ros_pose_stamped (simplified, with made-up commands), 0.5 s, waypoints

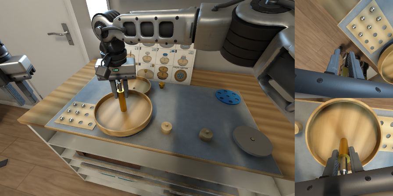R 467 70 142, 0 0 -100, -6 100 0, 23. L 420 340 170, -1 0 -100, 31 -95 0, 20. Base. Camera 124 -4 422, 75 -4 -66, -5 -100 0
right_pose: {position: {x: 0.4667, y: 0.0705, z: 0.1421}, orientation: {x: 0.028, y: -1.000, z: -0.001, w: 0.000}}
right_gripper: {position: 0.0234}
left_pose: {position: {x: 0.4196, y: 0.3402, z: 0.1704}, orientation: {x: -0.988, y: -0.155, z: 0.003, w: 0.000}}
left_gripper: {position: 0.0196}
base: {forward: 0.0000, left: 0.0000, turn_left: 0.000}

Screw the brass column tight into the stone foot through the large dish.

right_pose: {position: {x: 0.4662, y: 0.0697, z: 0.1429}, orientation: {x: -0.504, y: -0.864, z: -0.001, w: 0.000}}
right_gripper: {position: 0.0104}
left_pose: {position: {x: 0.4193, y: 0.3400, z: 0.1704}, orientation: {x: -0.988, y: -0.155, z: 0.003, w: 0.001}}
base: {forward: 0.0000, left: -0.0001, turn_left: 0.000}
